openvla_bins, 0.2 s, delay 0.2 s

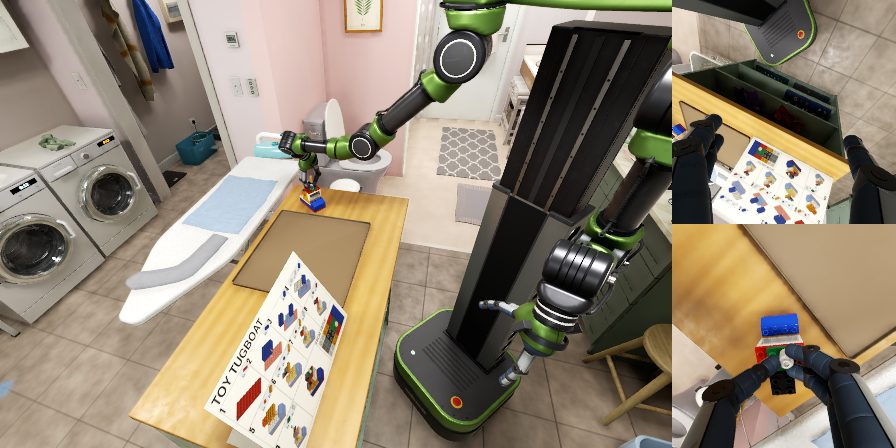R -110 -179 1381, 8 77 63, -80 43 -42, 4, tips 0 -11 145, 12 10 146, -12 9 146. L 335 242 634, -19 50 84, -4 85 -52, 126, tips 0 75 145, 12 -74 147, -12 -74 147. Base. Camera 880, -6 -76 -65

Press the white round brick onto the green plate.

128 129 129 128 128 128 0 128 128 128 128 128 128 128 128 128 128 128 128 128 128 128 255 128 128 128 128 128 128 128 128 128 128 128 128
